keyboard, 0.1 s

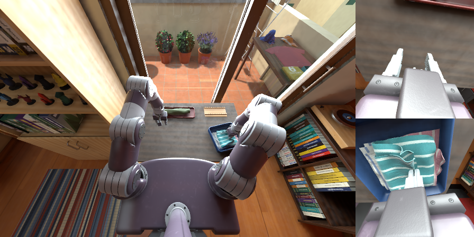R 401 840 371, 6 100 1, 97 -7 25, 2. L -124 789 465, 0 100 0, 100 0 -8, 55. Base. Head 0 57. Camera 894, 0 84 54, 100 0 0

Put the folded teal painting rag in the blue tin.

R> d2 r2 j1
